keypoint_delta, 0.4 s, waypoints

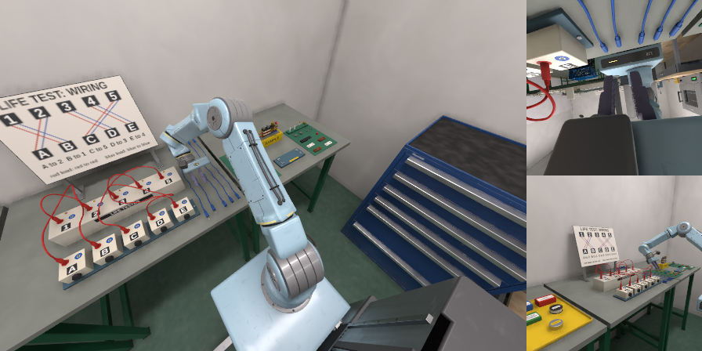R -264 547 452, 38 74 -55, 82 -1 57, 21. Base. Camera 1498, 0 74 67, 100 0 0

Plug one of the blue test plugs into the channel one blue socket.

R524562467507490493506491494 B500500500
